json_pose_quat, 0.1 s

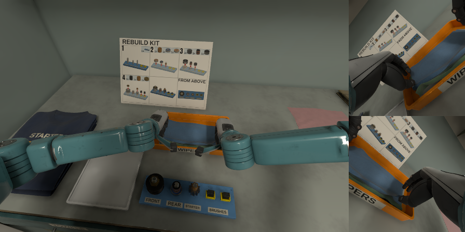R 553 -105 57, 31 -2 -95, 95 -6 31, 23, tips 15 28 124, 21 65 125, 4 66 125. L 566 103 56, 30 -2 -95, -95 7 -30, 23, tips 15 -28 124, 21 -66 125, 5 -66 125. Base. Head 7 45. Camera 159 10 540, 71 9 -70, 12 -99 0
{"right": {"position": [0.553, -0.105, 0.057], "rotation": [0.114, 0.721, 0.675, 0.106], "gripper": 0.023, "thumb": [0.015, 0.028, 0.124], "index": [0.021, 0.065, 0.125], "middle": [0.004, 0.066, 0.125]}, "left": {"position": [0.566, 0.103, 0.056], "rotation": [0.106, -0.674, 0.722, -0.111], "gripper": 0.023, "thumb": [0.015, -0.028, 0.124], "index": [0.021, -0.066, 0.125], "middle": [0.005, -0.066, 0.125]}, "base": [0.000, 0.000, 0.000], "head": [0.121, 0.779]}

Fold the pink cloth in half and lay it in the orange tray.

{"right": {"gripper": 0.025, "index": [0.021, 0.067, 0.126], "middle": [0.004, 0.067, 0.125]}, "left": {"gripper": 0.025, "thumb": [0.015, -0.027, 0.125], "index": [0.021, -0.067, 0.126], "middle": [0.005, -0.067, 0.125]}, "head": [0.123, 0.779]}
